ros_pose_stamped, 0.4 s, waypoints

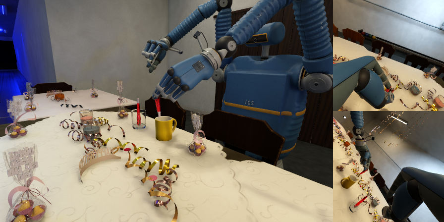R 557 -431 315, 56 5 -83, 67 56 49, 18, tips 26 44 198, 28 106 200, 11 70 120, -19 65 106. L 766 -68 216, 23 -70 -67, -91 -40 10, 3, tips 27 -55 197, 29 -96 200, 11 -72 101, -18 -68 90. Camera 1219 521 340, -62 -75 -25, -77 64 0
right_pose: {position: {x: 0.5574, y: -0.4310, z: 0.3150}, orientation: {x: 0.443, y: 0.846, z: 0.160, w: 0.248}}
right_gripper: {position: 0.0177}
right_thumb: {thumb_x: 0.0261, thumb_y: 0.0443, thumb_z: 0.1979}
right_index: {index_x: 0.0279, index_y: 0.1060, index_z: 0.2002}
right_middle: {middle_x: 0.0109, middle_y: 0.0698, middle_z: 0.1198}
right_ring: {ring_x: -0.0185, ring_y: 0.0645, ring_z: 0.1062}
left_pose: {position: {x: 0.7663, y: -0.0677, z: 0.2159}, orientation: {x: 0.775, y: -0.485, z: 0.313, w: 0.258}}
left_gripper: {position: 0.0033}
left_thumb: {thumb_x: 0.0266, thumb_y: -0.0546, thumb_z: 0.1975}
left_index: {index_x: 0.0291, index_y: -0.0957, index_z: 0.1997}
left_middle: {middle_x: 0.0113, middle_y: -0.0721, middle_z: 0.1011}
left_ring: {ring_x: -0.0184, ring_y: -0.0685, ring_z: 0.0899}

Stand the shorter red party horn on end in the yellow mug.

right_pose: {position: {x: 0.5566, y: -0.4314, z: 0.3152}, orientation: {x: 0.443, y: 0.846, z: 0.161, w: 0.249}}
right_thumb: {thumb_x: 0.0262, thumb_y: 0.0441, thumb_z: 0.1979}
right_index: {index_x: 0.0279, index_y: 0.1059, index_z: 0.2001}
right_middle: {middle_x: 0.0108, middle_y: 0.0700, middle_z: 0.1196}
right_ring: {ring_x: -0.0185, ring_y: 0.0645, ring_z: 0.1063}
left_pose: {position: {x: 0.7323, y: -0.0835, z: 0.2127}, orientation: {x: 0.822, y: -0.380, z: 0.352, w: 0.237}}
left_gripper: {position: 0.0000}
left_thumb: {thumb_x: 0.0284, thumb_y: -0.0697, thumb_z: 0.1933}
left_index: {index_x: 0.0312, index_y: -0.0810, index_z: 0.1950}
left_middle: {middle_x: 0.0113, middle_y: -0.0721, middle_z: 0.1010}
